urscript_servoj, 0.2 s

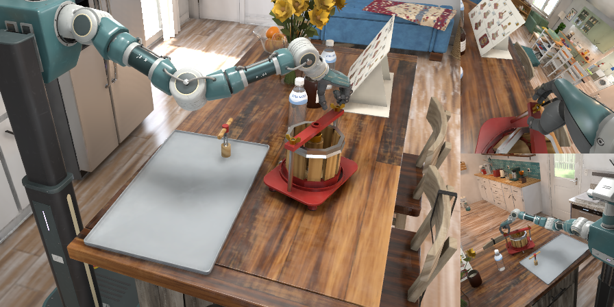R joints -25 65 64 59 57 -64 -9, 273 -833 226, 8 -7 -99, 67 -73 10, 37, tips 15 20 124, 24 73 125, 7 72 125, -10 40 66, -21 39 60. Torso joints 884. Base. Camera -1014 -1025 904, 77 31 -56, 37 -93 -2
servoj([-0.4278, 1.1334, 1.1226, 1.0235, 0.9890, -1.1107, -0.1576])
rq_move(156)
set_thumb([0.015, 0.020, 0.124])
set_index([0.024, 0.073, 0.125])
set_middle([0.007, 0.072, 0.125])
set_ring([-0.010, 0.040, 0.066])
set_little([-0.021, 0.039, 0.060])
set_torso([0.884])
set_base([0.000, 0.000, 0.0000])

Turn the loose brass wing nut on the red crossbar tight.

servoj([-0.4166, 1.1634, 1.1207, 0.9498, 1.0029, -1.1066, -0.2020])
rq_move(152)
set_thumb([0.015, 0.019, 0.124])
set_middle([0.006, 0.075, 0.126])
set_little([-0.022, 0.039, 0.059])
set_base([0.000, 0.000, -0.0006])
